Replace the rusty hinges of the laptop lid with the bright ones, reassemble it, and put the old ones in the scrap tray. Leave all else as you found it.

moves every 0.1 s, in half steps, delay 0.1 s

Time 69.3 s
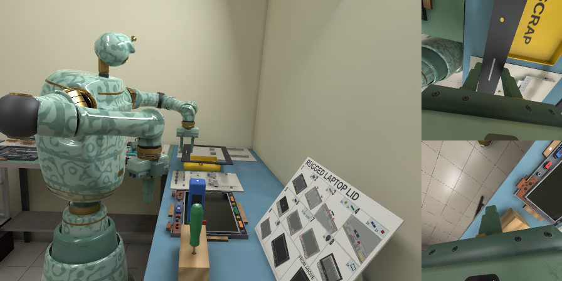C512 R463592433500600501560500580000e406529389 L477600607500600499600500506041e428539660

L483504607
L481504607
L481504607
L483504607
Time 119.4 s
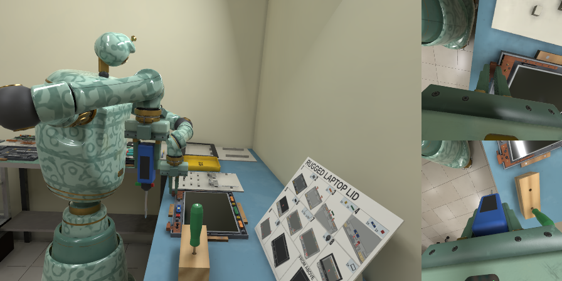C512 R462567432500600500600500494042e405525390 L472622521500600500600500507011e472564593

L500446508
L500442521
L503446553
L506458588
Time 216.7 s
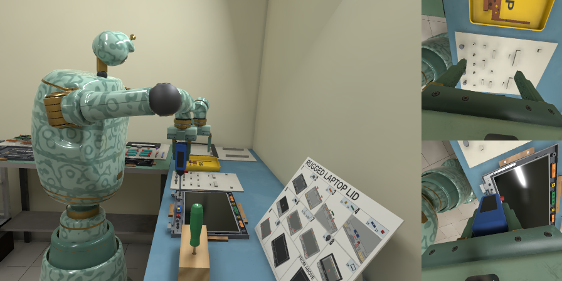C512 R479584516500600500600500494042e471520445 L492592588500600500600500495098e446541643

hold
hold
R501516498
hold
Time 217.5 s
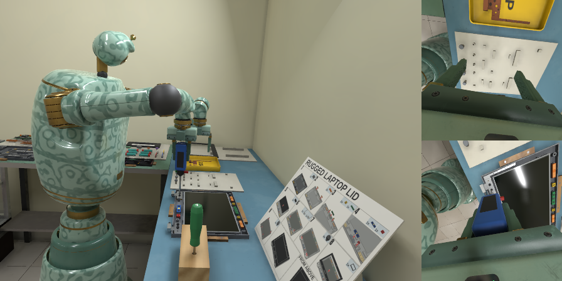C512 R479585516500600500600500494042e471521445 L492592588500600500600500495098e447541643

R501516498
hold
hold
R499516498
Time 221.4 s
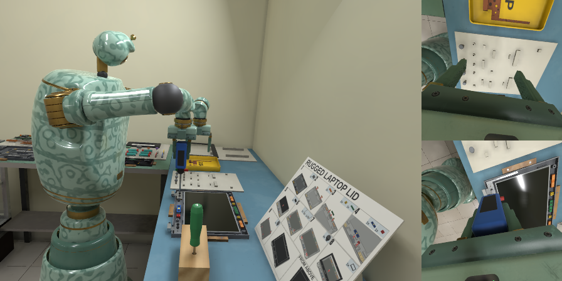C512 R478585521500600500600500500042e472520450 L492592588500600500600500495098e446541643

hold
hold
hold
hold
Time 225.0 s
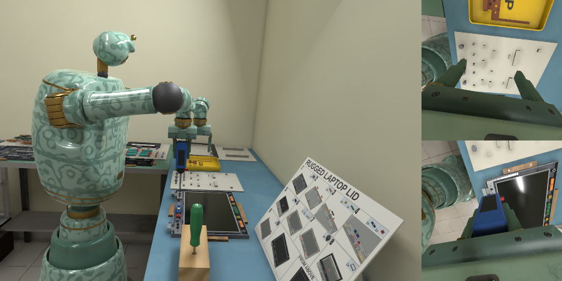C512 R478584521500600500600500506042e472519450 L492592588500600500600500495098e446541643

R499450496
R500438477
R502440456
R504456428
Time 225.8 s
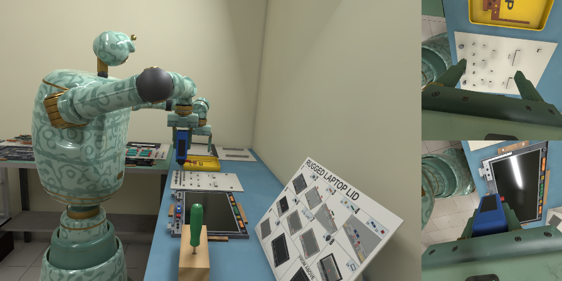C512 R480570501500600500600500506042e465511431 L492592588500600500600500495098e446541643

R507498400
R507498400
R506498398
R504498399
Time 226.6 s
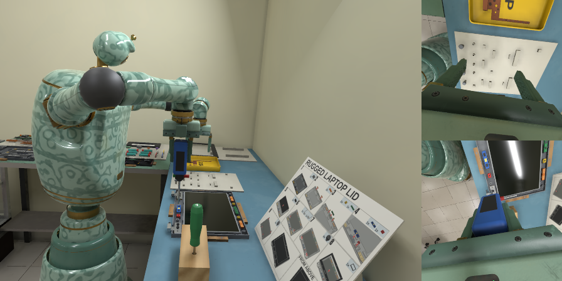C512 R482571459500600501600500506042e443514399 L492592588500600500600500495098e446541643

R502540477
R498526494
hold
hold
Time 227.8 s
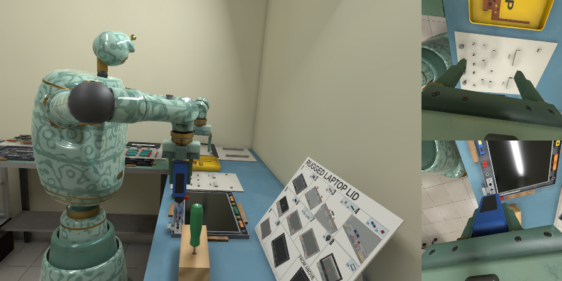C512 R483585452500600500600500506042e440521395 L492592588500600500600500495098e447541643

R499518498
hold
hold
hold
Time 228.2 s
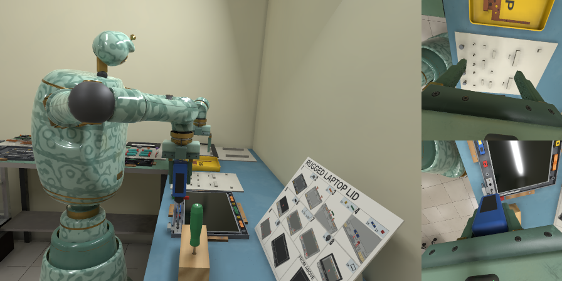C512 R483585452500600499600500506042e441521395 L492592588500600500600500495098e446541643

R499516498
hold
hold
hold
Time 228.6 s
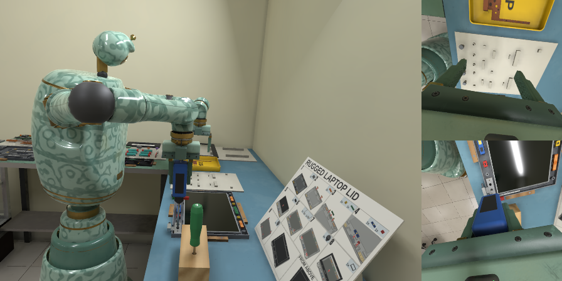C512 R483585452500600499600500506042e441521395 L492592588500600500600500495098e447541643

R498516499
hold
R499516498
hold
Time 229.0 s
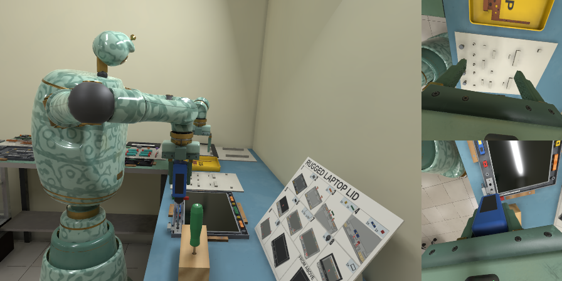C512 R483585452500600499600500506042e441521395 L492592588500600500600500495098e447541643

R499516498
hold
hold
R499516498
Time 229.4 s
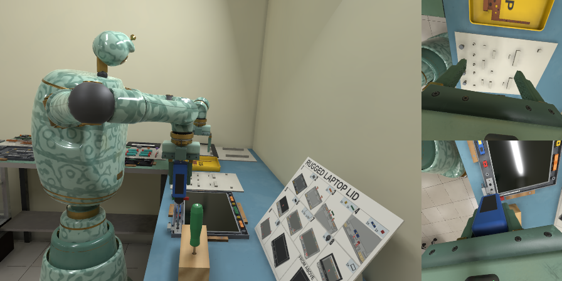C512 R483585452500600499600500506042e441521395 L492592588500600500600500495098e446541643

hold
hold
R499516498
hold
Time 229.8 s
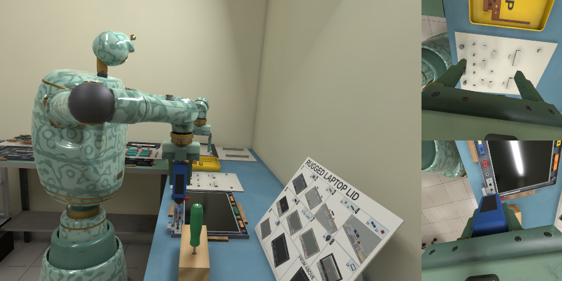C512 R483586452500600499600500506042e441521395 L492592588500600500600500495098e446541643

hold
hold
hold
hold
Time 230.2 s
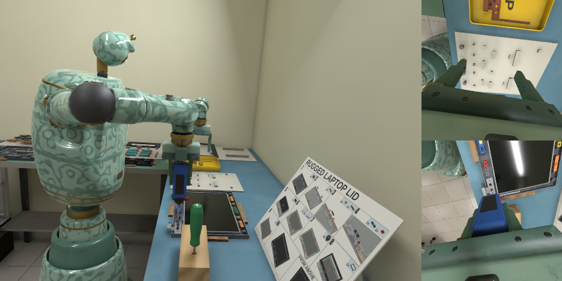C512 R484586452500600499600500508042e441521396 L492592588500600500600500495098e446541643

hold
hold
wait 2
R498508499
R498500499502502499500
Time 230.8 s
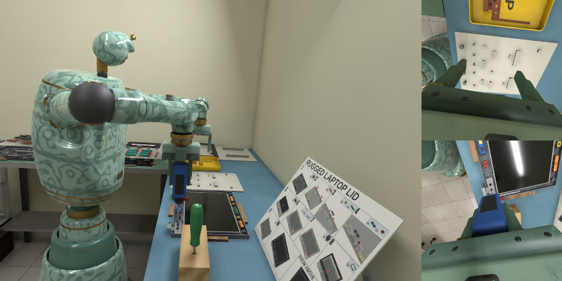C512 R483586452500600499600500508042e441521395 L492592588500600500600500495098e446541643

R499500498502496499500
R500498500500490500500
R498494501
R498488501
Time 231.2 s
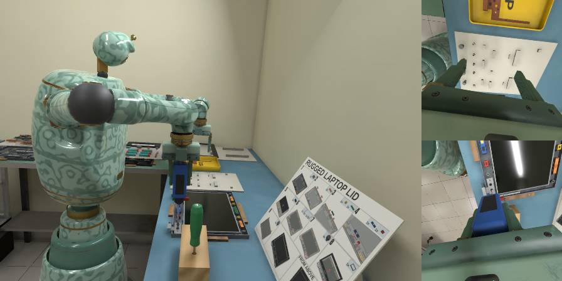C512 R483586452500600500599500512042e440521395 L492592588500600500600500495098e446541643

hold
hold
hold
R500486500
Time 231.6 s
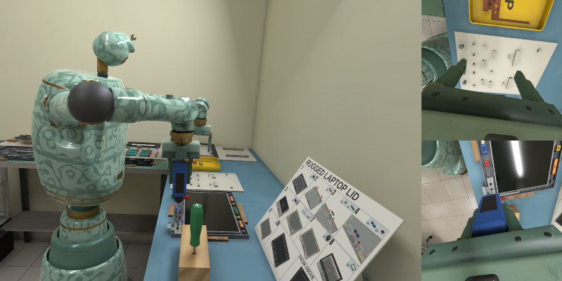C512 R483584452500600500599500512042e440521395 L492592588500600500600500495098e446541643

R499478504
R497480520
R495490535
R498502528
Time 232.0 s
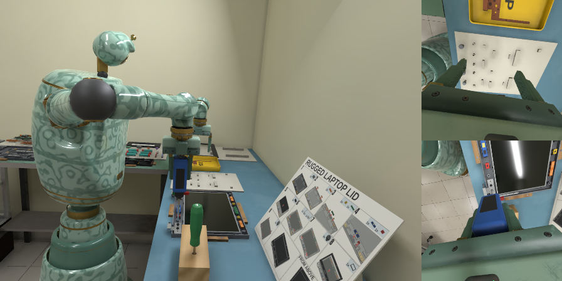C512 R483581455500600500599500512042e441519396 L492592588500600500600500495098e446541643

R499510511
R500514500
R498516499
R498518501
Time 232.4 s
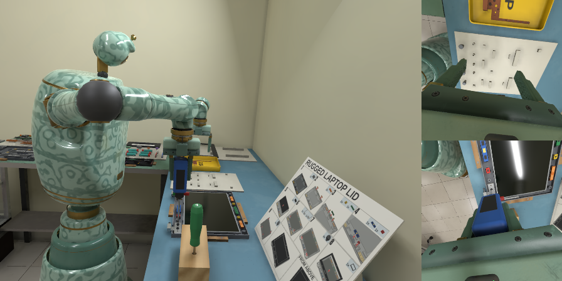C512 R483584457500600500599500512042e443520398 L492592588500600500600500495098e446541643

R498516501
R500516500
hold
R499516498
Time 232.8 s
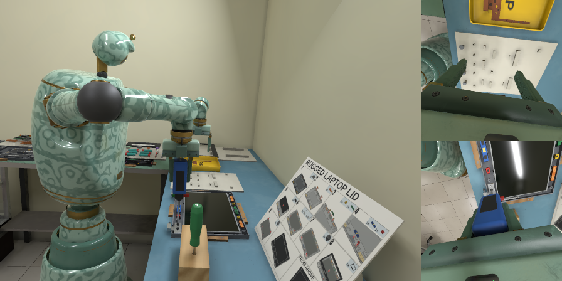C512 R483585457500600499599500512042e444521398 L492592588500600500600500495098e446541643

hold
hold
hold
hold
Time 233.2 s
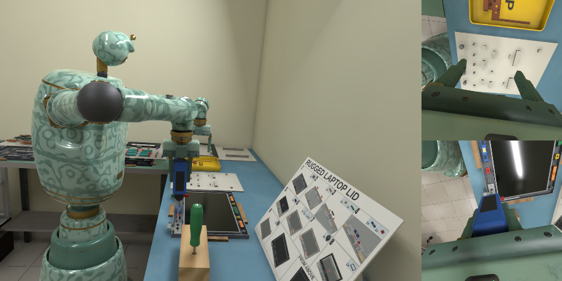C512 R483585457500600499599500512042e444521398 L492592588500600500600500495098e446541643

R499516498
hold
hold
hold
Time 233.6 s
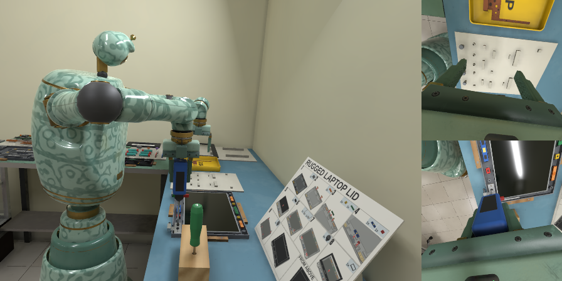C512 R483585457500600499599500512042e444521398 L492592588500600500600500495098e447541643

R499516498
hold
hold
R499516498
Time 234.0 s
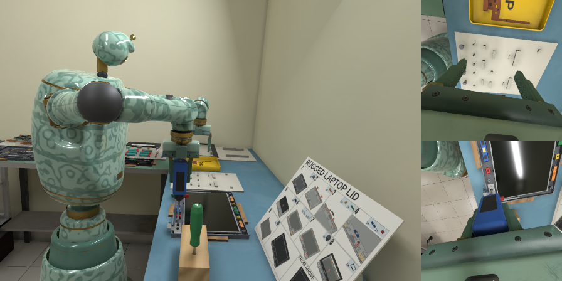C512 R483585457500600499599500512042e444521398 L492592588500600500600500495098e446541643

hold
hold
R499516498
hold
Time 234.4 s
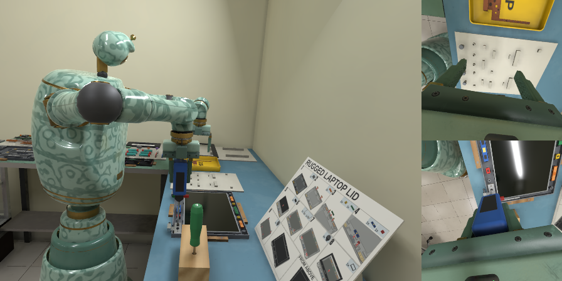C512 R483586457500600499599500512042e444521398 L492592588500600500600500495098e446541643

hold
R500516500
hold
R499516498
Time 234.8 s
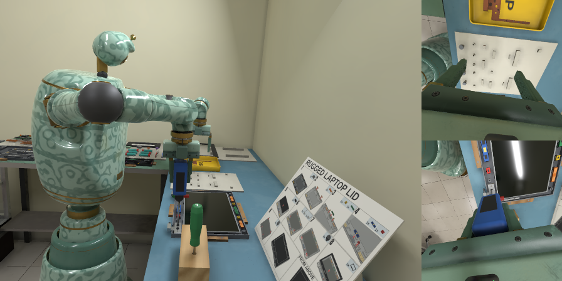C512 R483586457500600499599500514042e444521398 L492592588500600500600500495098e446541643

hold
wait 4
R499514498
R499508498
R499502498502502499500
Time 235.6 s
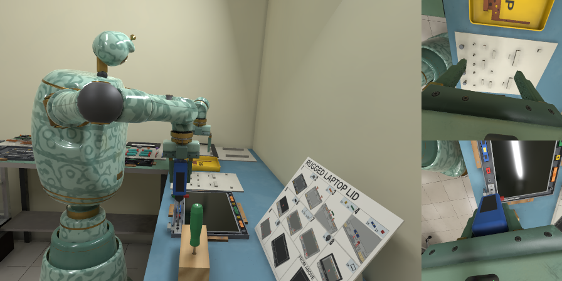C512 R483586457500600499599500513042e444521398 L492592588500600500600500495098e446541643

R499500498502496499500
R499498498502490499500
R500494500
R500488500500496500500
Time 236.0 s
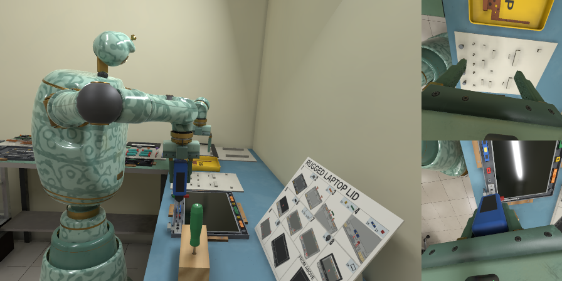C512 R483586457500600500599500517042e443521398 L492592588500600500600500495098e446541643

hold
R498494501
hold
hold
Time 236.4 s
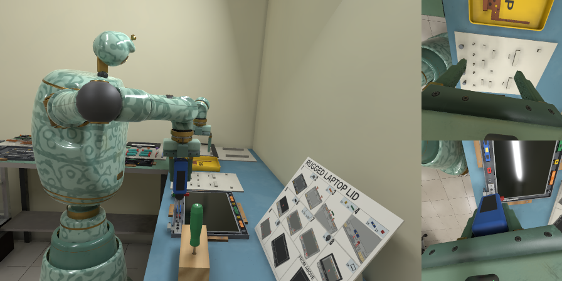C512 R483584457500600500598500518042e443520398 L492592588500600500600500495098e446541643

R498472501
R501446496
R508430477500504500500
R517430451500506500500
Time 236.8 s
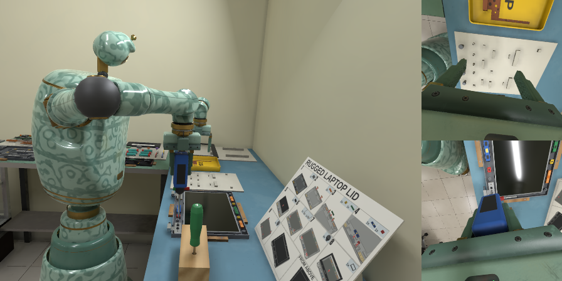C512 R483577456500600500598500518042e442518398 L492592588500600500600500495098e446541643

R527438428500508500500
R531450412500508500500
R535460405498508501500
R535464405498508499500
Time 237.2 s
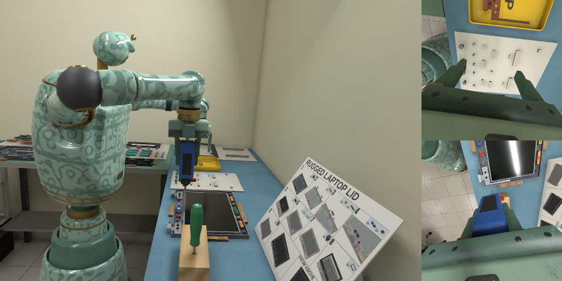C512 R489565440500600501599500513042e435514394 L492592588500600500600500495098e446541643

R535472405498508499500
R532484410498506499500
R523508435498504501500
R513526465
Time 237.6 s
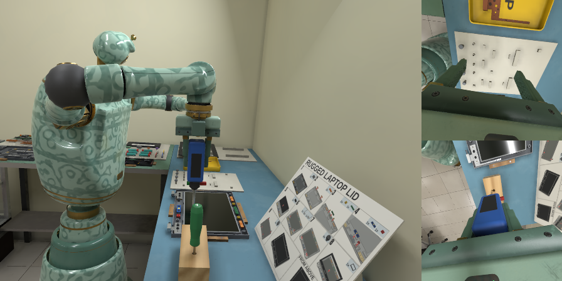C512 R496561421500600500600500508042e431513392 L492592588500600500600500495098e446541643

R505524488500502500500
hold
hold
hold
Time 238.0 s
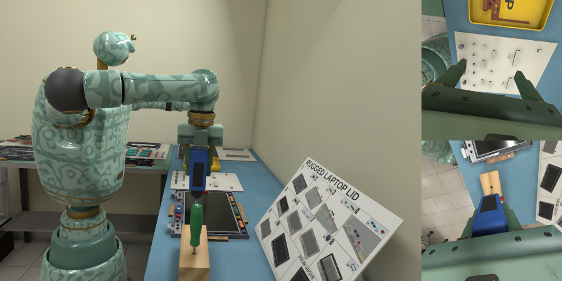C512 R497565419500600500600500507042e431515391 L492592588500600500600500495098e446541643

R499516504
R498538509
R498556509
R499564504
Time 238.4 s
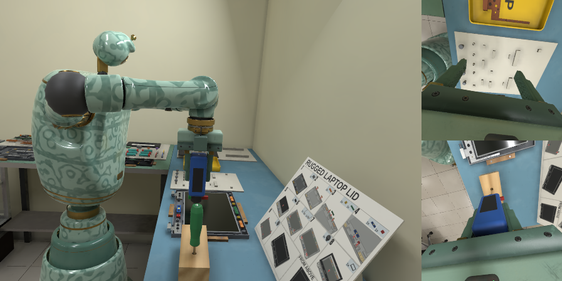C512 R497569420500600500600500507042e431516391 L492592588500600500600500495098e446541643

R498564501
R498556501
R498542501
R498528501
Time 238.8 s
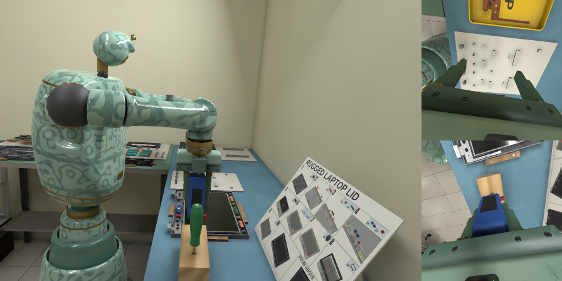C512 R497584420500600500600500507042e432522390 L492592588500600500600500495098e447541643

R498512501
hold
hold
R498500501500500500524
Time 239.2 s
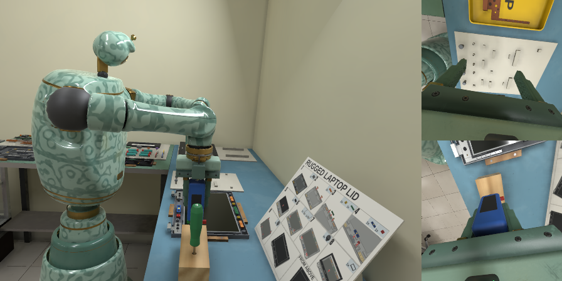C512 R497587420500600500600500506042e432524390 L492592588500600500600500495098e446541643

hold
hold
hold
R500486500 L493500521500500500465
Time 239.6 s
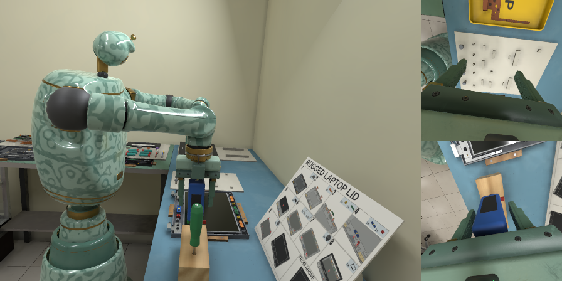C512 R497587420500600500600500506066e432524390 L492592588500600500600500495098e446541643

R500464500 L485502556
R498446501 L477502588500498500500
R498440501 L471502602500496500500
R498440501e497472505 L471504608500496500500
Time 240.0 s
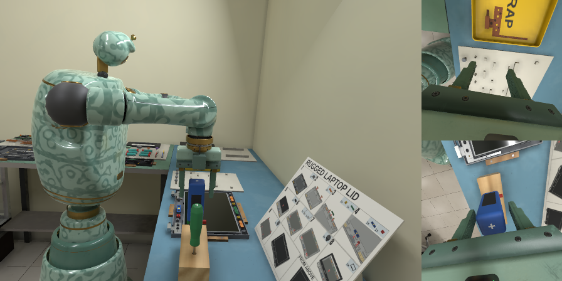C512 R497579420500600500600500507066e432522390 L489593601500600500600500496063e438540648

R500442500e498466507 L471504608500496500500
R493446510e497474505 L471504608
R477452527 L471504608500498500500
R459472547 L471504610500496500500
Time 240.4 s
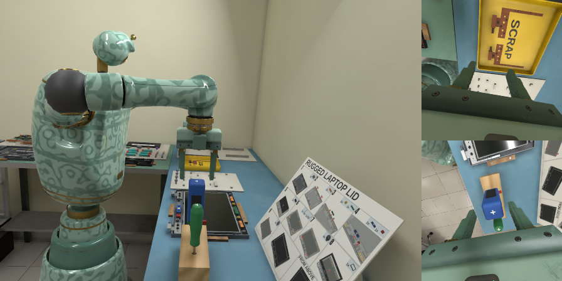C512 R496567422500600500600500506066e431516391 L483594624500600500600500498063e420536655

R445498562 L471502610
R435526556 L471502608502496499500
R429548535 L473504608502496501500
R429562508 L473504608501496502500
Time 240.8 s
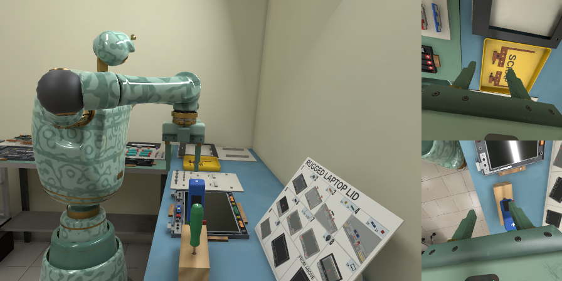C512 R484569433500600500600500507066e428516389 L477595647500600500600500501063e407533657

R431570484 L472504606500496500500e473500501
R437572470 L470502606
R441570463 L471502608502496499500
R452560464 L473504608
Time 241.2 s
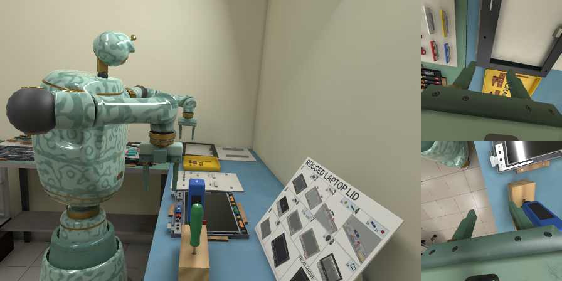C512 R471583429500600500600500507066e417525383 L471596670500600499600500503063e401532657

R462548469 L473508608502496501500
R476532480 L475516601
L478530590500498500500
R498502499 L483542565500498500500
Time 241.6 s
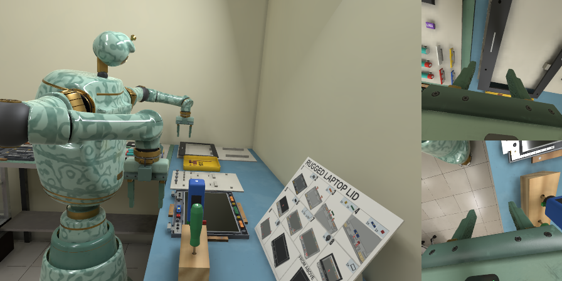C512 R463592424500600500600500507066e406532381 L465598693500600499600500506063e403532657

L493548533502498499500
L500538508
L500518500
hold
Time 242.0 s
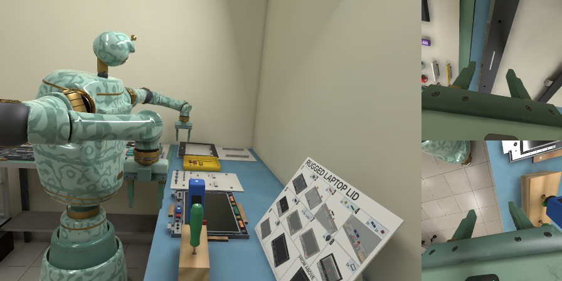C512 R463592424500600500600500507066e406532380 L464607699500600500600500507063e408534657

hold
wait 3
L501498498
hold
L502500499
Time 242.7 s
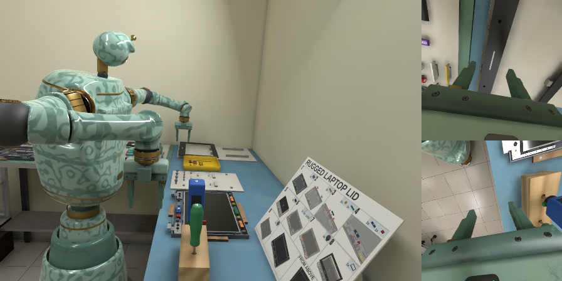C512 R463592424500600500600500506066e406532381 L464607699500600500600500507063e408534657

hold
hold
L498516501
L498532501
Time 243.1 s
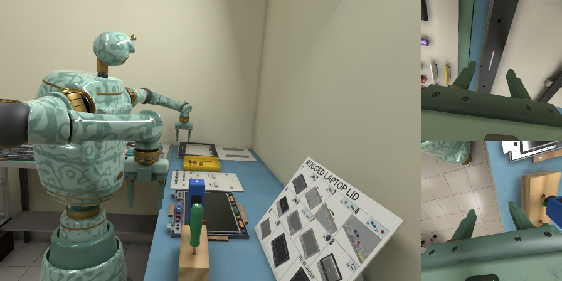C512 R463592424500600500600500507066e406532381 L464607699500600500600500507063e409535657

L498540501
L498538501
L498532501501498502500
L500524500
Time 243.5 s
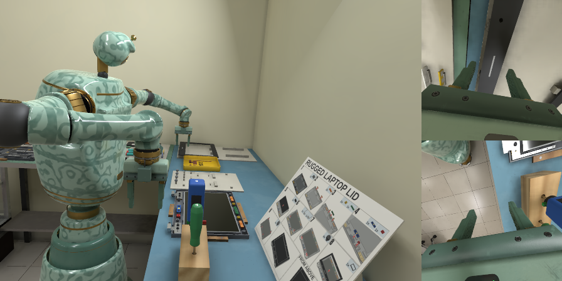C512 R463592424500600500600500507066e406532381 L464616699500600500600500507063e411536657

L500514500
hold
hold
L500498500500500500460
